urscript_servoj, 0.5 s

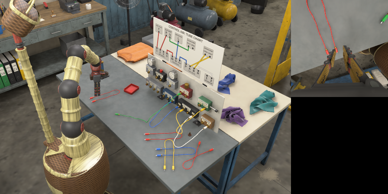R joints -33 19 32 81 6 52 -118, 519 346 101, -9 4 -100, -54 -84 2, 26. Torso joints 169. Base. Camera -584 -1046 1394, 61 50 -61, 62 -78 -2
servoj([-0.5775, 0.3242, 0.5559, 1.4125, 0.1054, 0.9019, -2.0564])
rq_move(204)
set_torso([0.169])
set_base([0.000, 0.000, 0.0000])

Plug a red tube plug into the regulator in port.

servoj([-0.6303, 0.4281, 0.5823, 1.3542, 0.1127, 0.8322, -2.1868])
set_base([0.000, 0.000, 0.0001])
